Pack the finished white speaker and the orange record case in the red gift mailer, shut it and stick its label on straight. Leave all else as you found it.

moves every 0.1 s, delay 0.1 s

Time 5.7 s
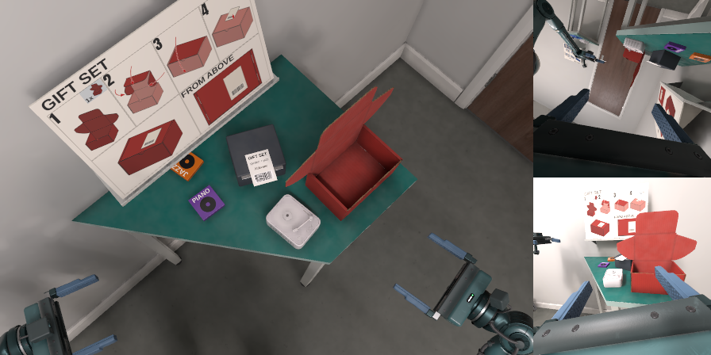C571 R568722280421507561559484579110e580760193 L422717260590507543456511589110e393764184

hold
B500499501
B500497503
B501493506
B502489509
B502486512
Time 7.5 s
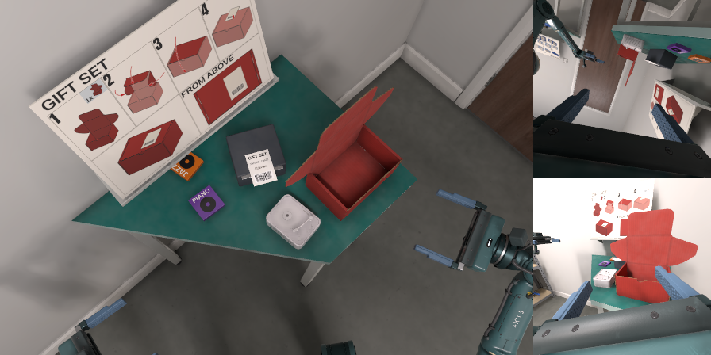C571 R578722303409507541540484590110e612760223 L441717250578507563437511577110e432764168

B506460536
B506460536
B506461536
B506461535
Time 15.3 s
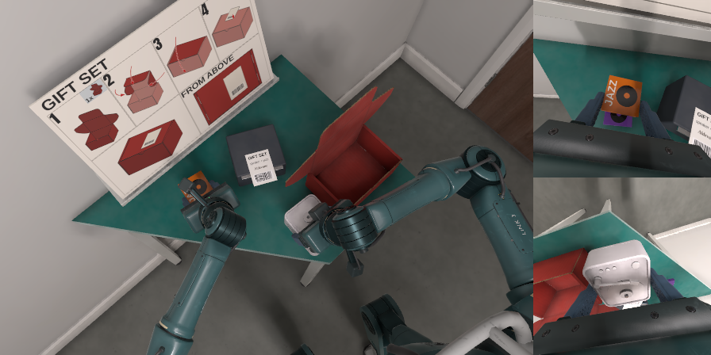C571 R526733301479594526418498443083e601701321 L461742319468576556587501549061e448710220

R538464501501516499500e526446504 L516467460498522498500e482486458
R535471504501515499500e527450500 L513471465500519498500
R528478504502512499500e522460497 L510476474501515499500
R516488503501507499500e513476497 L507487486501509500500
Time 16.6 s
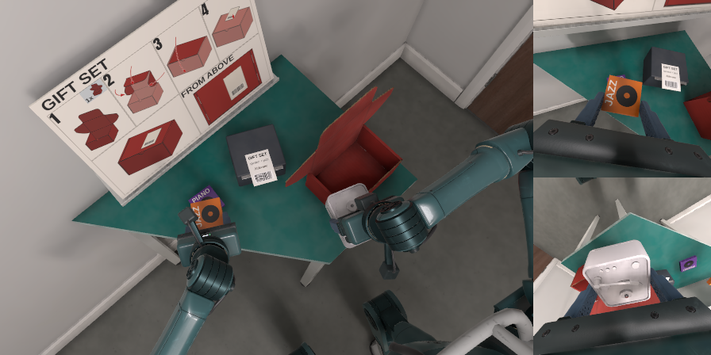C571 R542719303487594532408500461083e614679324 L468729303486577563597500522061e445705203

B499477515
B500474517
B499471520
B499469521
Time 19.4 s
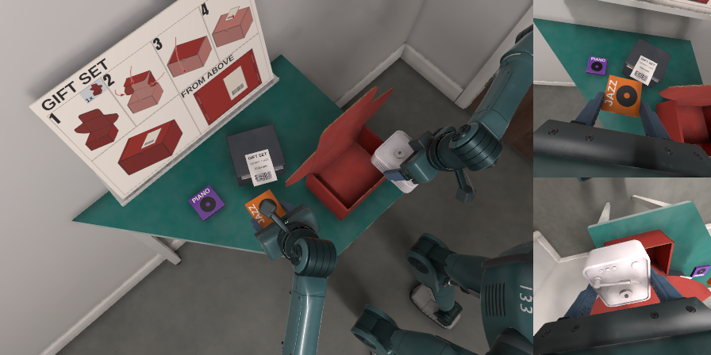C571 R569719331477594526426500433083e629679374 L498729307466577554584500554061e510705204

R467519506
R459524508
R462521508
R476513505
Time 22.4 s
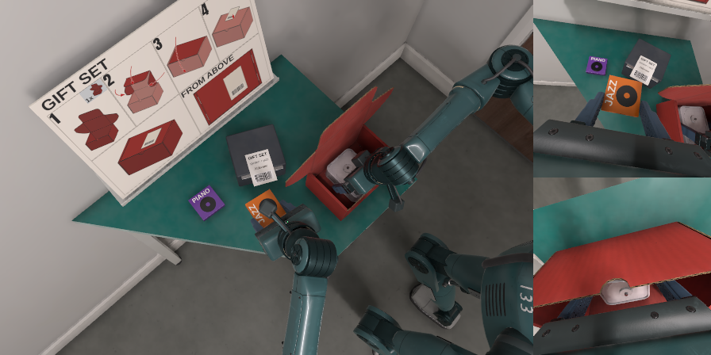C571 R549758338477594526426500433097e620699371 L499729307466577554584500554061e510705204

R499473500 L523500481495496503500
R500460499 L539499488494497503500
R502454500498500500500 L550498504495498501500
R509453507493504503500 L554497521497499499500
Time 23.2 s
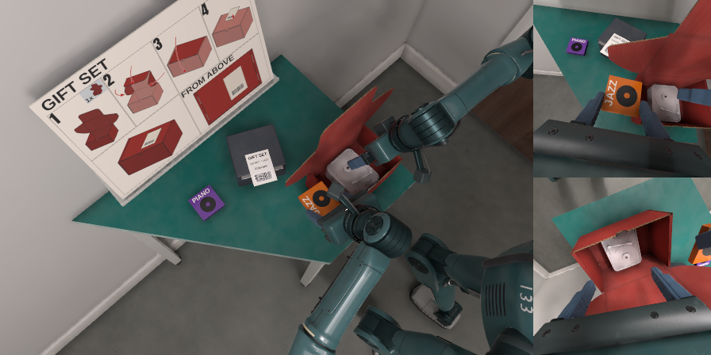C571 R556730342470595511420482443097e634689377 L530728313463580547582505557061e510704227

R532475533473519509500 L535512547505502499500
R528478538473520507500 L528519542505502500500
R523482543473521505500 L522524534504501500500
R509488547472521502500 L512528519503501500500e510518513
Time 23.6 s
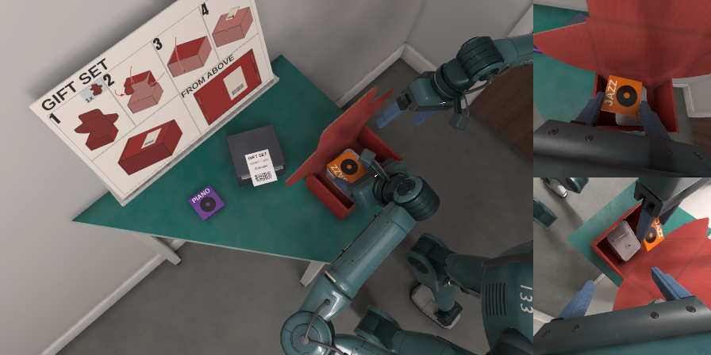C571 R571718357455587483413452486097e668694381 L546734334465578552584501555061e518707250

R494495548471520500500 L504531507e505521500
R479502546470518498500 L499527500
R472506543470516496500 L499519499
R472508537474513496500
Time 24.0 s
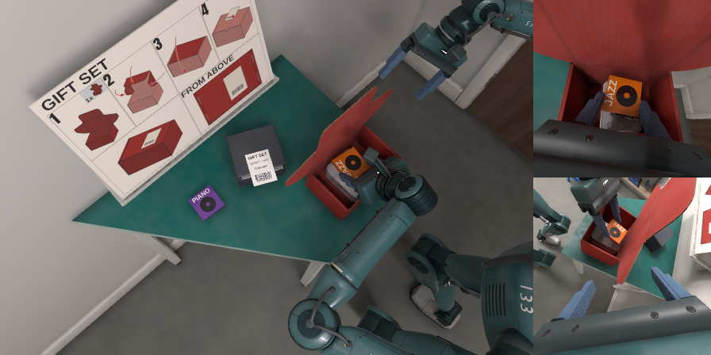C571 R567716377447575461415457531097e664698381 L548745337465577554584500554061e519714250

R476508527481509496500e467503500 L499503500
R486505514490505498500
R495501504497502499500
hold
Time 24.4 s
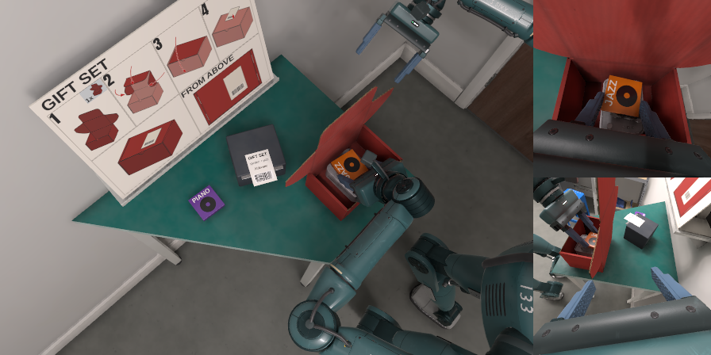C571 R559719387445566450419470550097e655699381 L548747337465577554584500554061e519714250

R500500500
L500500499500500500514
hold
L500500500
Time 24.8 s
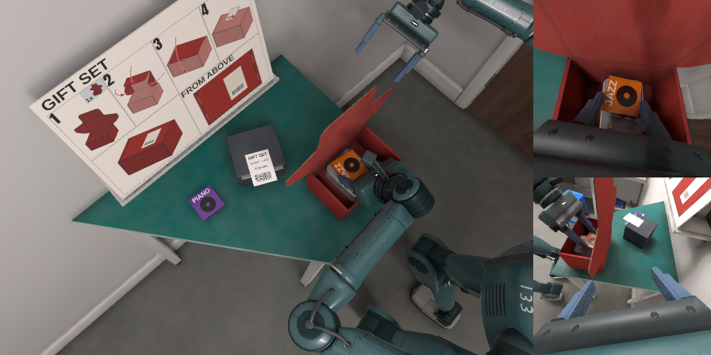C571 R559719387445567450419470550097e655699381 L548747337465577554584500554067e519714250

hold
hold
hold
hold
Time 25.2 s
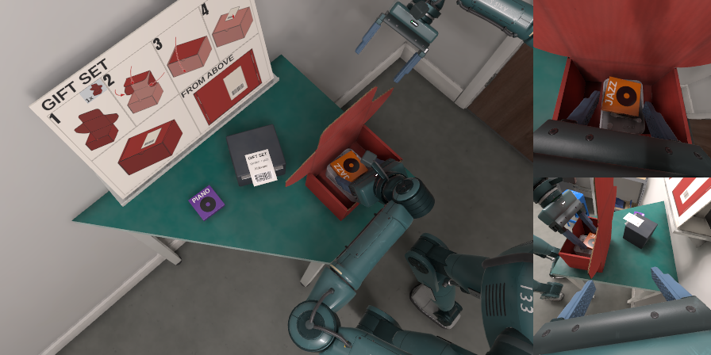C571 R559719387445567450419470550097e655699381 L548747337465577554584500554075e519714250

R500500500500500500466 L500488500
L499475499500499499500
L494465494501497493500
L487462487503494485500
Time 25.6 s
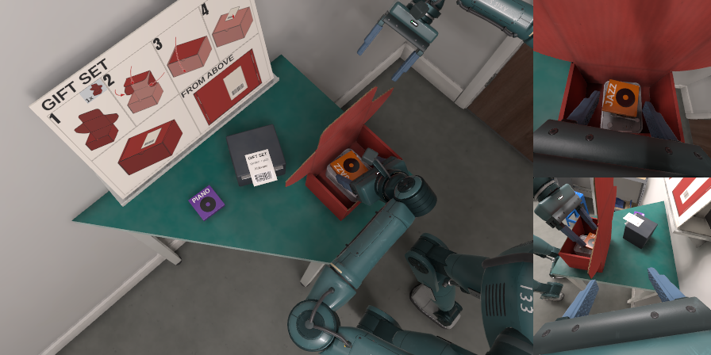C571 R560719387445567450419470550078e655699381 L548740336466577554584498555075e518710249

L480464480504491477500
L475467476504490471500
L471471475503489469500e489506460
L468473476502487468500
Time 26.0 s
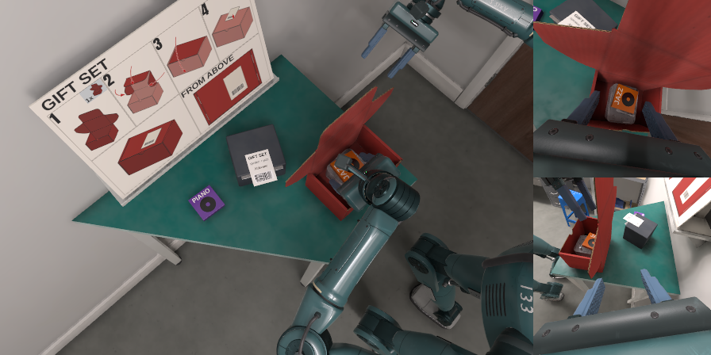C571 R560719387445567450419470550063e655699381 L539725328488583555570468564075e512709235

L464478479499487468500
L460481484497487469500
L455486491495487470500
L452491498493486471500
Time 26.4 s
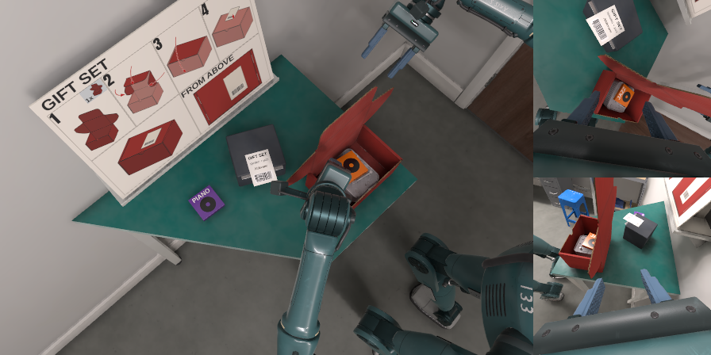C571 R560719387445567450419470550063e655699381 L525717320513584553540446574075e511710227

L455497507492485471500
L461502514491482470500
L469505520490480469500
L476507522490480470500
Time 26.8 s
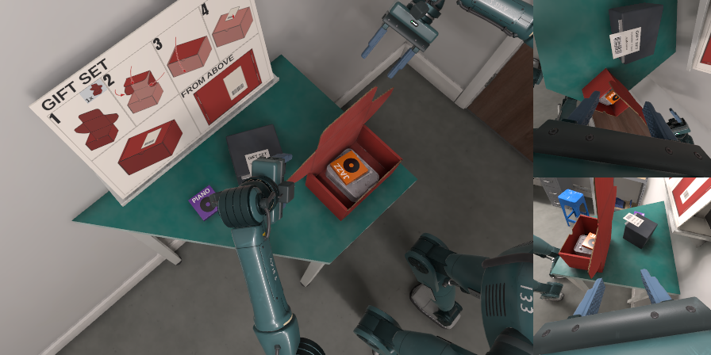C571 R559719387445567450419470550063e655699381 L504715323540577549492449586075e512705237

L483508521491483475500
L488507518492487481500
L494504511495493490500
L498502504
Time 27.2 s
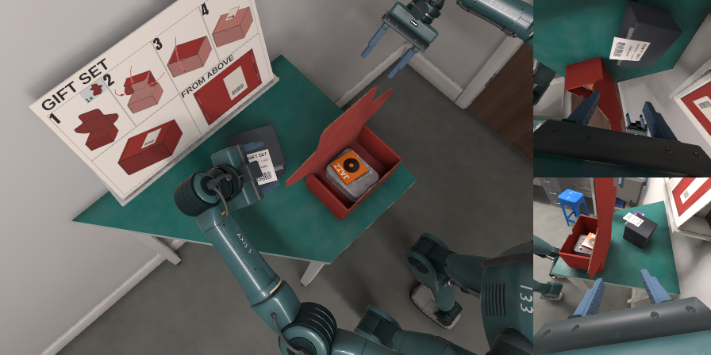C571 R559719387445567450419470550063e655699381 L498718331555567550459469586075e517699250

hold
L499501500
hold
hold
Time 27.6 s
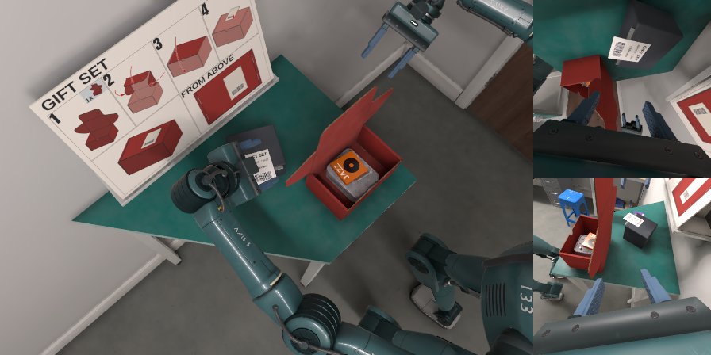C571 R560719387445567450419470550063e655699381 L498718332555567550458470586075e517699250

R497508494 L506508502500500500488
R494515488 L511516504
R493519485 L513520504
R495518486 L512518503
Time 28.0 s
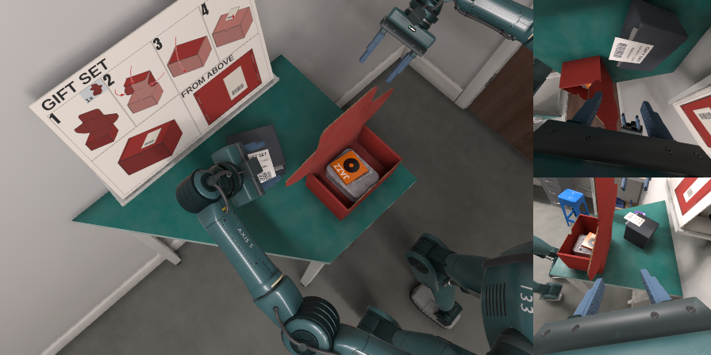C571 R558722385445567450419470550063e655700381 L500721333554567550458470586063e516703249

R499513488 L511513500
R504507490 L510507496
R507502489 L511502492
R509500487 L513501490
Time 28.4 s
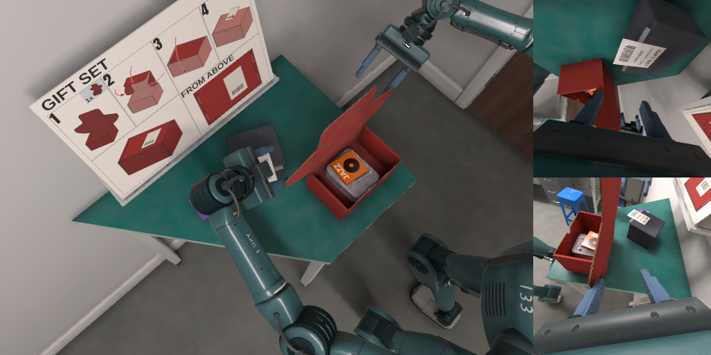C571 R558728379445567450419470550063e659703381 L505727332554567551458470585063e515711243

R509499484 L515499490
R507498482 L517499492
R504498481 L519498495
R501497481 L520497498
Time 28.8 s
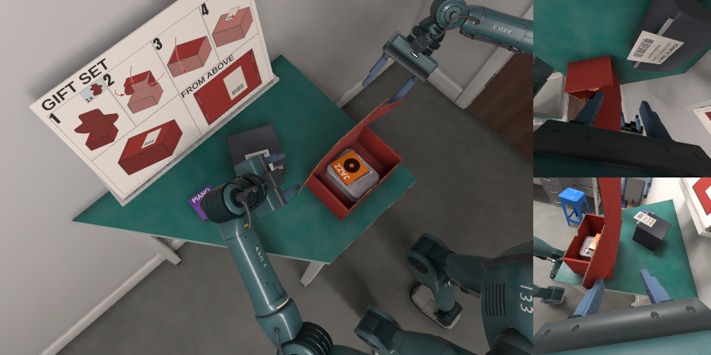C571 R561727372445567450419470550063e664703381 L512727328554567551458470585063e514715237

R498496481 L519496501
R495496481 L518496504
R492496482 L518496507e503505505
R491496484 L518497508
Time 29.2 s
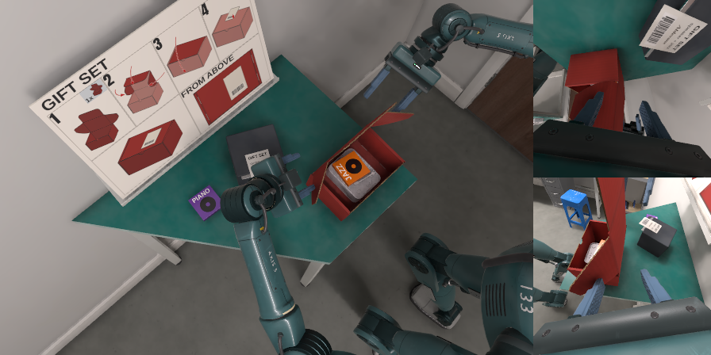C571 R560726365445567450419470550063e664703381 L518725329554567551458470585063e514716236

R492497485 L516497507
R493498485 L515498506
R497501485 L515501503
R501504487 L514504498
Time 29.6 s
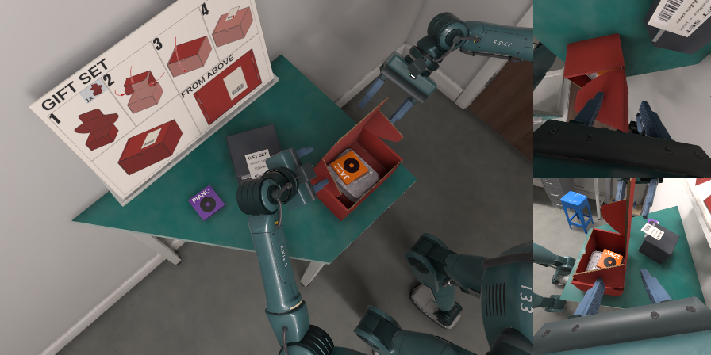C571 R557725358445567450419470550063e661703381 L526724332554567551458470585063e516718238

R505507488e508499500 L512507494
R508510489 L511510491
R510512489 L510512489
R512514489 L509513488
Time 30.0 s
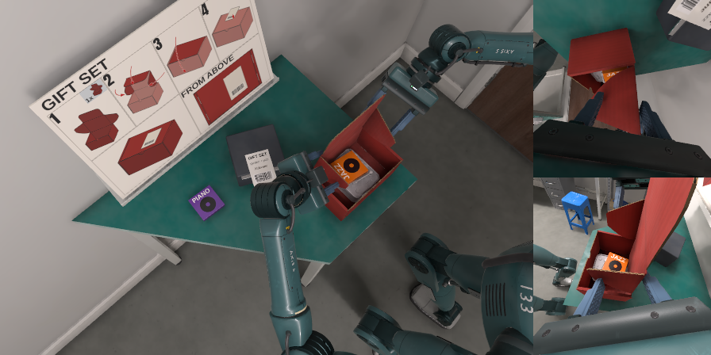C571 R559728353445567450419470550064e664703381 L531727329554567551458470585063e516722233

R512513490 L509513488
R511513491 L508513488
R510512493 L506512490499500500500
R508510495 L505510491
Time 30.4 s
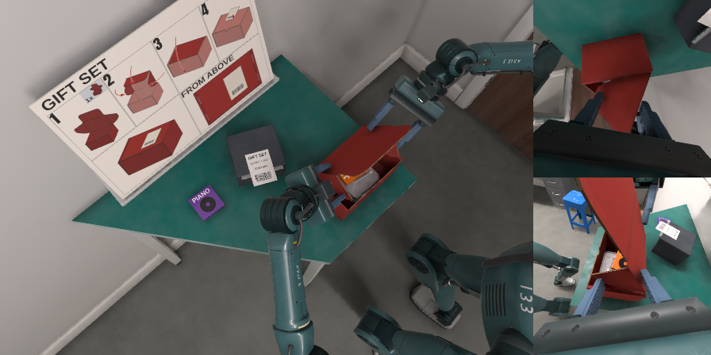C571 R563733349445567450419470550063e668704380 L535732324554567551458469585064e516725228

R504505497 L503506495
R501501499 L501502498
hold
hold
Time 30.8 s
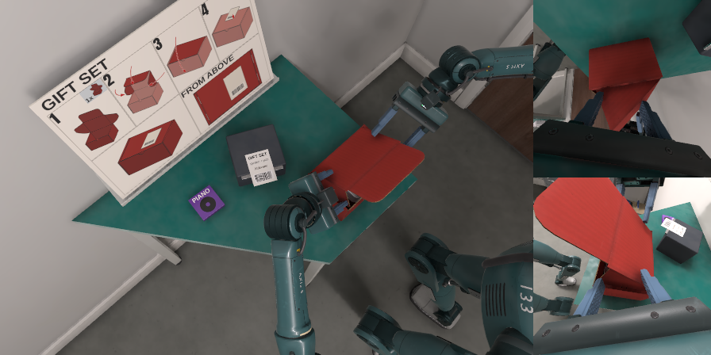C571 R565735347445567450419470550063e671705380 L536735322554567551458470585064e516727226

R502498505 L490496495500500500508
R505495509 L481492491499498499500
R507495512500501500500 L478491490495490497500
R507495512 L482493492490481494500
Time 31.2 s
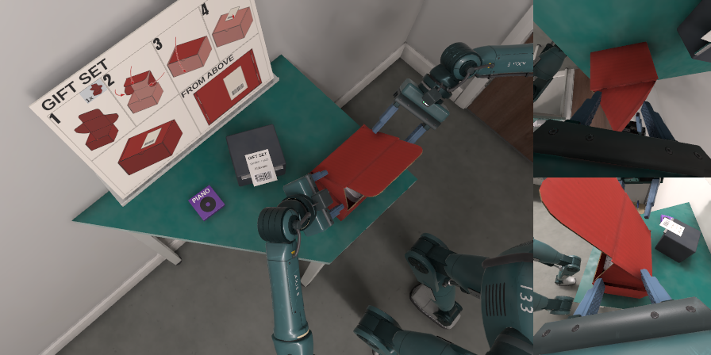C571 R566734349445567450419470550063e672704380 L532733320554567551457470585072e516726224

R507494512499503497500 L488495495488474492500
R506494512498507494500 L492497497487471490500
R504494510497511492500 L495497498488469488500
R503495507496513490500 L495497499489468487500
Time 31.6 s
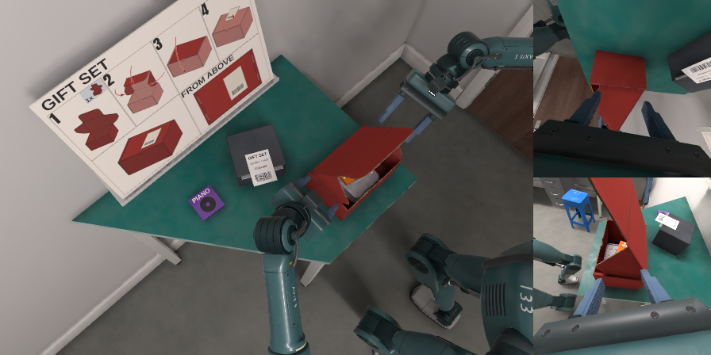C571 R569731355445569453421475556063e675702379 L526731318542571557424493565072e514723218

R503496504496514489500 L496495498491468486500
R502496503496515489500 L497493498492468484500
R502496502496515489500 L498491498494469482500
R501495502496515489500 L499489498495469480500
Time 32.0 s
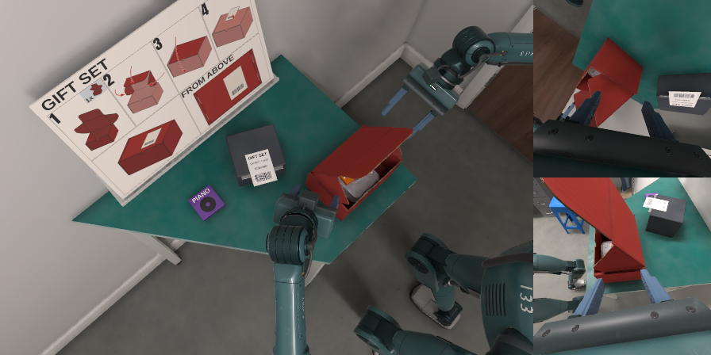C571 R570730357447574459430489571063e674700380 L524729317530571563405515528072e513722214

R501494502496516490500 L499487498496469478500
R502493502497516491500 L500486498497470476500e502504494
R502492503497516491500 L503484498497472472500e502505495
R502491503497516491500 L505483498498474469500
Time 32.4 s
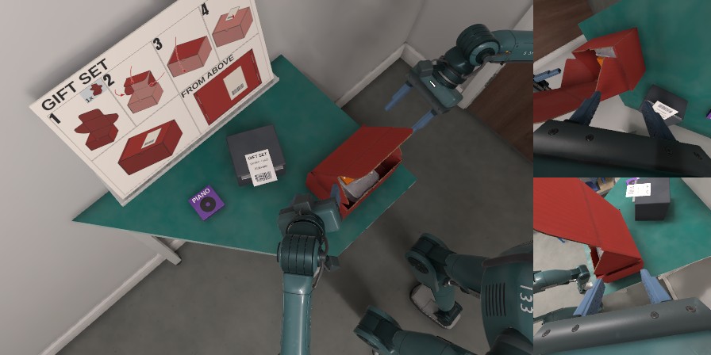C571 R571727358450580468451504587063e673697380 L524723316522566571415549480072e514722211

R502490502497517491500e496489501 L508482497498477466500e501501496
R502489502497517492500 L511483497497480463500e502504496
R502489503497517493500 L513482497496482461500e503506498
R502490503497517493500 L514482498495484460500e503507499
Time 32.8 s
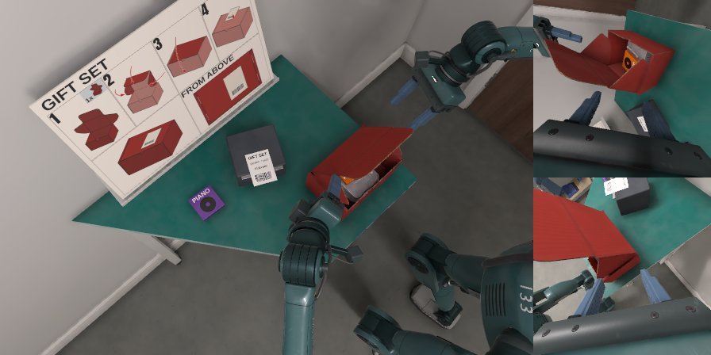C571 R572722359453585476474513596063e671692380 L528715315530557577460581456072e515724209

R502489502497518493500 L515482498494487459500e503506499
R502488502497518494500 L516482498493490458500
R502488502498518494500 L517482498492492458500
R502489502498517495500 L516483498492494460500
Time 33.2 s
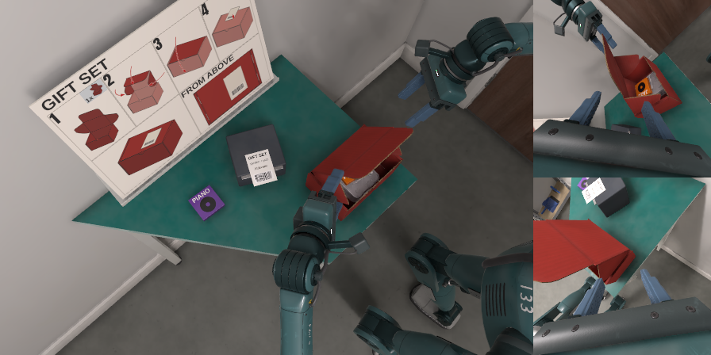C571 R573718360456588484498517598063e669690381 L534708314544544579513583446072e516726208

R501490502498515496500 L514485498492496465500
R501492502499512497500 L511488498494498473500
R501495501499507498500 L507493499496499485500
hold
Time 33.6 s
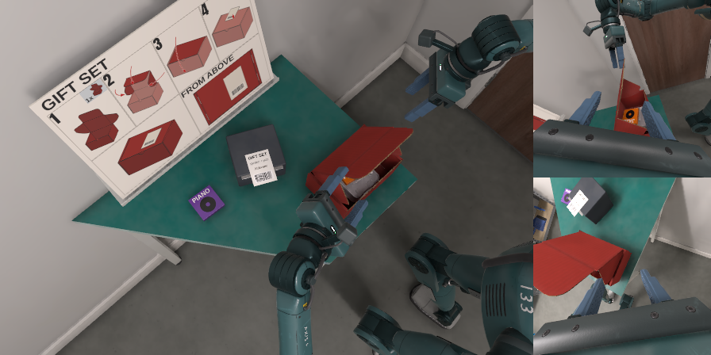C571 R574714361459591492523519596063e667686381 L540702313557526578556557440072e517729208

hold
hold
R500500500500500500460 L502496503500500500460
R500500500500500500460 L505492506500500499460
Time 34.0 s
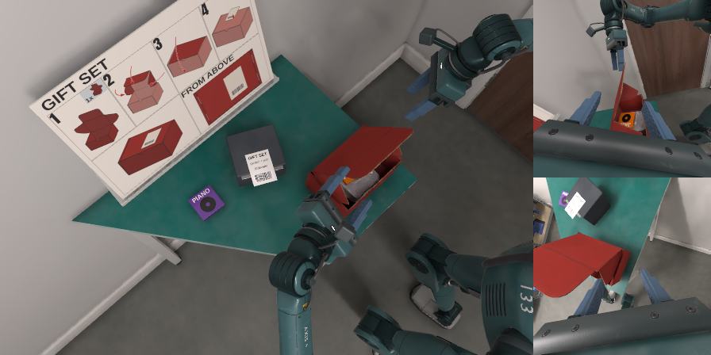C571 R574714361459591491523520595059e667686381 L540701313558526577557555439071e517728209

R500500500500500500460 L507495510500500500460
R500500500500500500460 L508502512500500500460
R500500500500500500460 L509505513500500500460
L509504513500500500463
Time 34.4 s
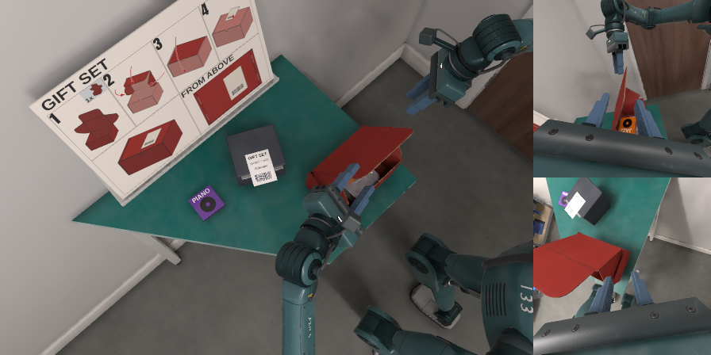C571 R574714361459591491523520595023e666686381 L544700318558525577557555439035e516728213

L510504512
L509504511501500501500
L508505505508500508500
L506506498516500515500
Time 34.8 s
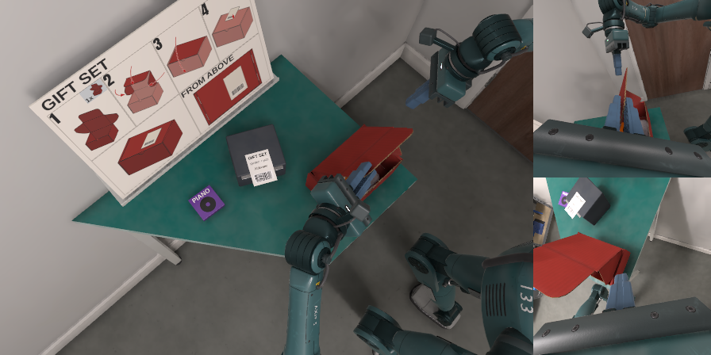C571 R574714361459591491523520595000e667686381 L548702322557525578554560442004e517730216

L506508494519500518500
L506510493519500518500e513521486
L506512493520500519497
L506514494522500520500
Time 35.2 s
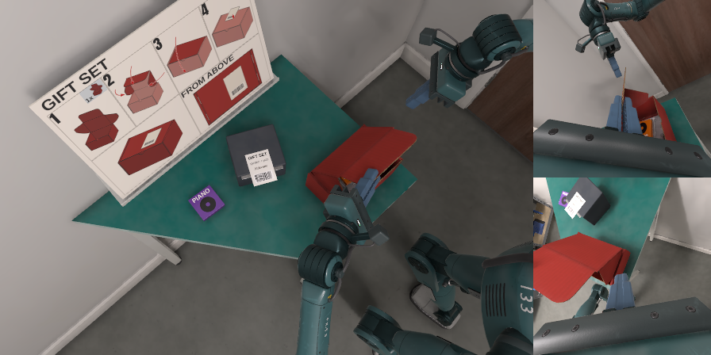C571 R574714361459591491523520595000e667687381 L550705319552517584538583460005e521736211

L505514496522500520500
L504512497520500519505
L503507498513500512500
hold
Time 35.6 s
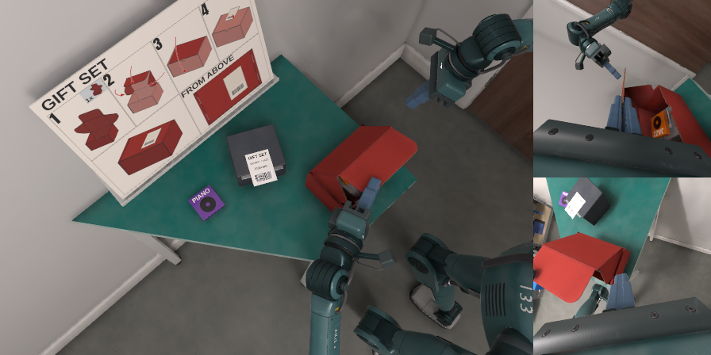C571 R574714361459591491523520595000e666687381 L552711317549505587512599488004e529746205

hold
L501506500508500508500
L502513500516500516500
L501515500519500518500
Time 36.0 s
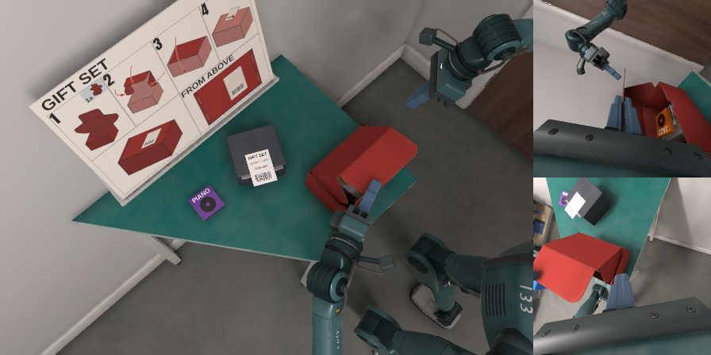C571 R574714361459591491523520595000e666687381 L552714317548501588500600499004e533750204

L500514501519500517500
L499512502518500517500
L499511502516500515500
L500506502510501509500
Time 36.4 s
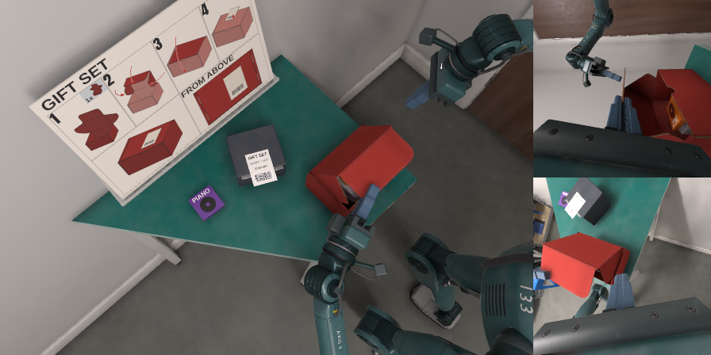C571 R574714361459591491523520595000e666687381 L552718317549491587479595522005e540756204

L500502501
hold
hold
R495502496 L501508504496499496540
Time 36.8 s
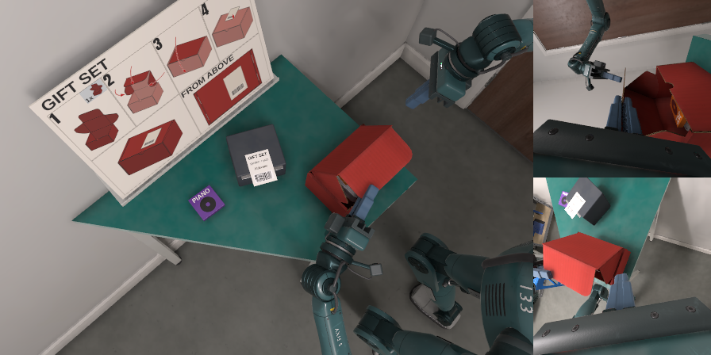C571 R574714361459591491523520595000e666687381 L552720318550489586475593527005e543758205

R489504492 L501516507491499492540
R482507489 L500519506486499486540
R479508487 L500516502482500483540
R478508485500499500500 L501515499480500481538e489491492
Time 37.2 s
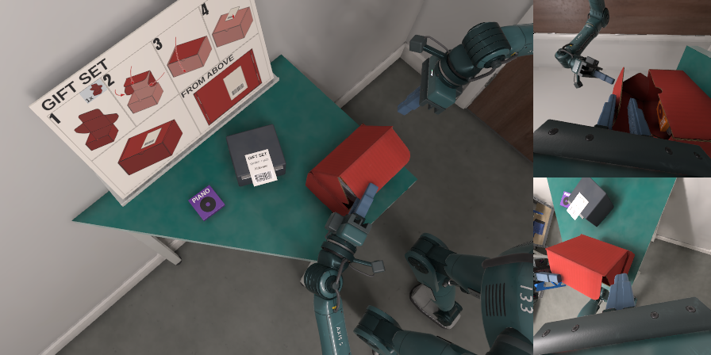C571 R567716357459591491523520595000e659687381 L552726319548496588492599509031e541756203

R478508485 L501516499479500480500e489490493
R478509486 L501517498479500480500e490490493
R479509486 L501517498479500481500e490490495
R482510486 L500515499482500483500
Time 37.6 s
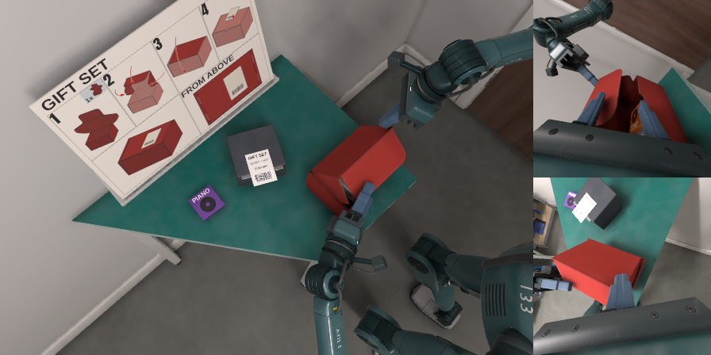C571 R558720350459591491522519595000e649687381 L553733319549509587520596479060e537752201

R486511486 L498513501485500486500
R493512487500499501500 L497511502487500488500
R499512488 L498510502489500490500
R503511490 L500510501493500494500
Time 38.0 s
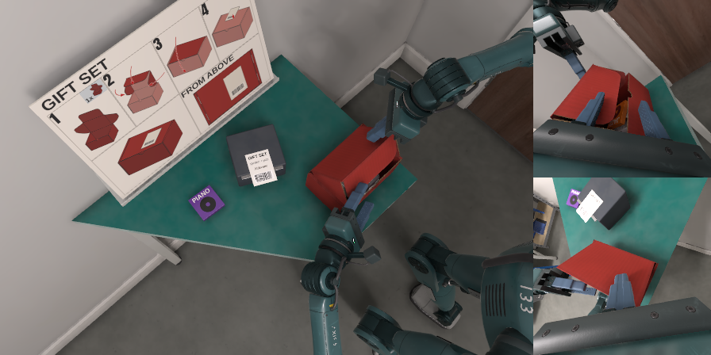C571 R554724345458591491522519596000e645688380 L552738319552516584537584461060e534750202

R505511490 L502509499497500497500
R505511491 L504510496
R506511492 L504508495
R504507494 L503505497
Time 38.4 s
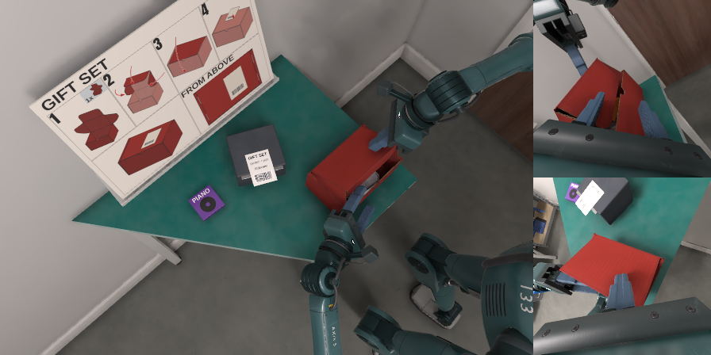C571 R556728342458590491522519596000e645690380 L553742318552517584539582459060e535751201

hold
hold
hold
L503498492499500500500
R500502500 L504497484499500499500
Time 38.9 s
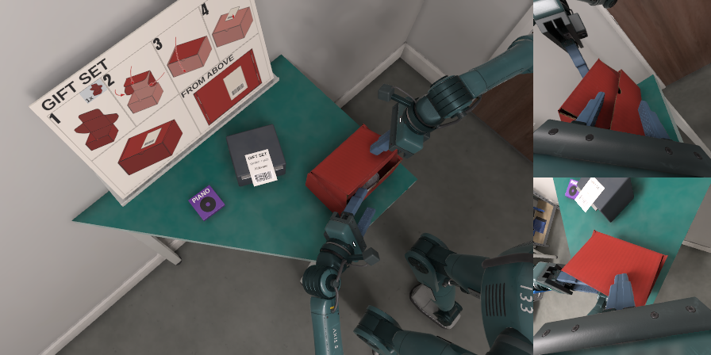C571 R557729341458590491522519596000e646690380 L554742318552517584539582459060e536751199

R501503499 L491496477499500497500
R501505497 L473496475499500495500
R502507496 L457495480503500497500
R503509494 L447495488509500500500
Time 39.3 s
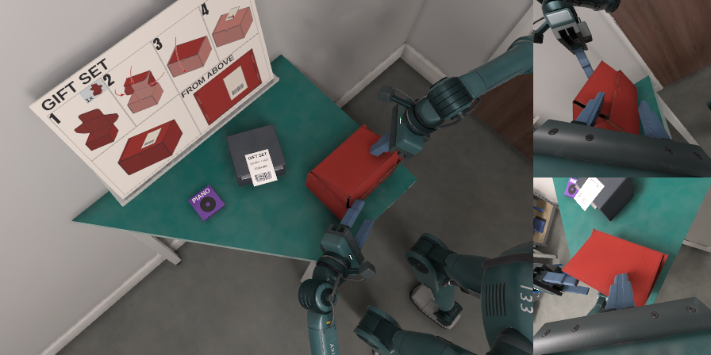C571 R557730340458590491522520596000e646691380 L549741309552517583542580457060e536748191

R503511494 L441496499515499505500
R503512494 L441498508518497510500
R502513494 L441502515517497515500
R502513495 L442506518514496517500
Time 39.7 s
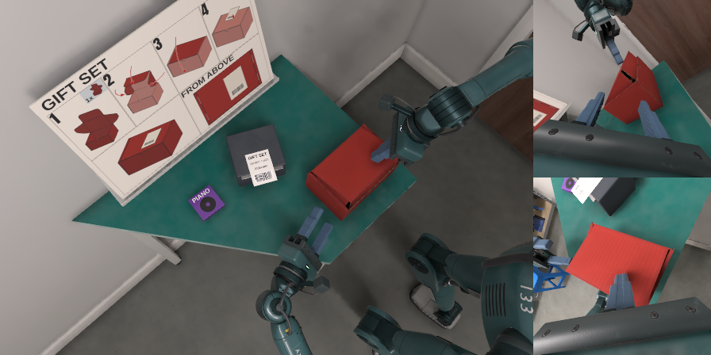C571 R558734338458590491522519596000e646693380 L526739308550504586537589474060e536750197

R501513496 L443508521512496519500
R501511496 L446510521511495520500
R500509497 L453509518509496518500
R500507498 L464507514506497514500
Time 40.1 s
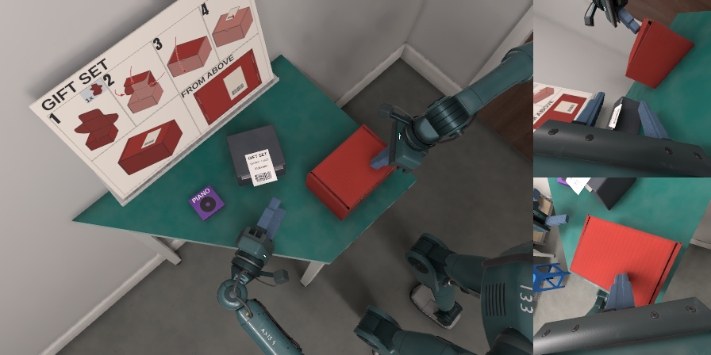C571 R559740336458590491522519596000e645695380 L499743317545499589510599496060e529747218

R499505499 L479504509502498508500
R500503499e499496500
Re500496500
R500500499 L500501500500499500500
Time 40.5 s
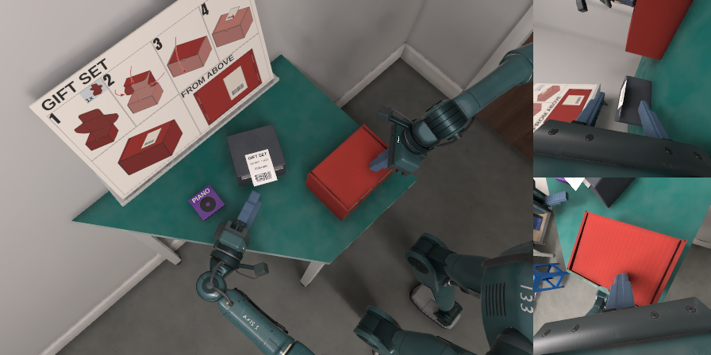C571 R559742336458590491522519596000e645695380 L492744320543500590500600499060e527744223

R500490500
R501480503
R504474515
R507475527
